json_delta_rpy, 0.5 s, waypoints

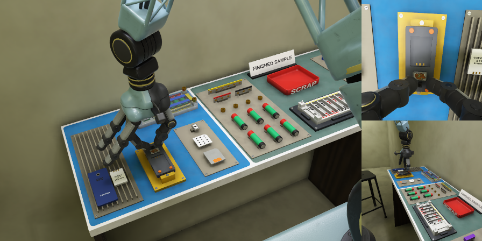R 646 121 68, 1 0 -100, 0 100 0, 11, tips 0 -18 176, 30 122 159, 0 16 178, -30 123 158. Base. Camera -24 287 670, 73 -28 -62, -40 -91 -7

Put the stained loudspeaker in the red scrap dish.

{"arm": {"position": {"x": 0.5, "y": 0.0, "z": -10.1}, "rotation": {"roll": 0.0, "pitch": 0.0, "yaw": 0.1}, "thumb": {"thumb_x": 0.0, "thumb_y": 0.3, "thumb_z": 0.2}, "index": {"index_x": 0.0, "index_y": 3.1, "index_z": -3.0}, "middle": {"middle_x": 0.0, "middle_y": 0.1, "middle_z": -0.5}, "ring": {"ring_x": 0.0, "ring_y": 1.4, "ring_z": -0.9}}, "base": {"forward": 0.1, "left": 0.0, "turn_left": 0.0}}
